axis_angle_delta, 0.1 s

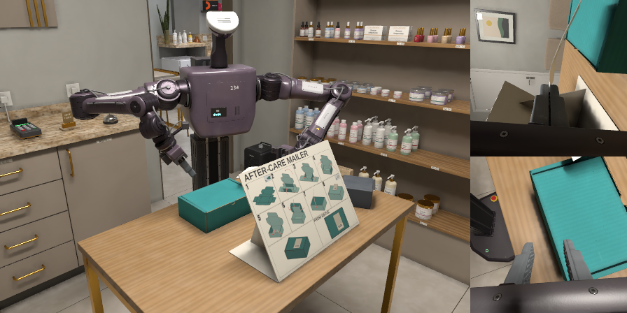R 341 -216 950, -4 55 -84, 99 12 4, 37. L 442 44 948, 44 -89 -9, -5 8 -100, 0. Base. Camera 1498 -496 1454, -87 34 -36, 36 93 0

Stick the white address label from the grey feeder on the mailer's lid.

right position: 1.1 1.3 0.5; rotation: -0.79 -0.06 0.61 4.9; gripper: 2.2
left position: -0.1 -2.8 0.0; rotation: 0.03 0.05 -1.00 1.5
base: 0.0 0.0 0.0
